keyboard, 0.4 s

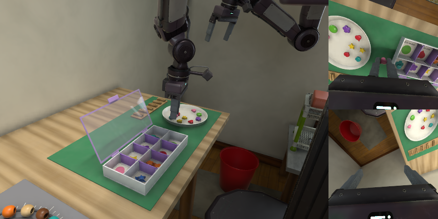R 227 103 949, -18 96 19, -79 -2 -61, 110. L 44 312 638, -4 100 2, -30 1 -95, 18. Camera 1169, 1 42 91, 100 -3 0

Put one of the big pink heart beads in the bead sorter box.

L> a58 r2 s76 e4 j1 x18
